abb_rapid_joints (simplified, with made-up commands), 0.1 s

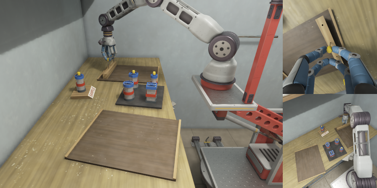R joints 31 55 63 0 62 -1, 884 -372 119, -1 0 -100, 87 -50 0, 10, tips 18 -13 147, 18 12 147, -18 4 144, -18 -8 144. Torso joints 441. Base. Camera 672 915 531, -1 -88 -48, -100 0 1
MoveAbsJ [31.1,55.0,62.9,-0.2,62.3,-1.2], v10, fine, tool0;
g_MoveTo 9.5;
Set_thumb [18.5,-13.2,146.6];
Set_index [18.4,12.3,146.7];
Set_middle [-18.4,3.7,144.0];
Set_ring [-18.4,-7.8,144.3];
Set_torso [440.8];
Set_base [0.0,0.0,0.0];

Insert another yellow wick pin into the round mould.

MoveAbsJ [31.1,54.6,62.8,-0.2,62.9,-1.2], v20, fine, tool0;
g_MoveTo 0.0;
Set_thumb [18.5,-2.9,142.5];
Set_index [18.4,-4.5,139.8];
Set_middle [-18.4,-5.3,139.8];
Set_ring [-18.4,0.5,140.6];
Set_base [0.0,-0.2,0.0];
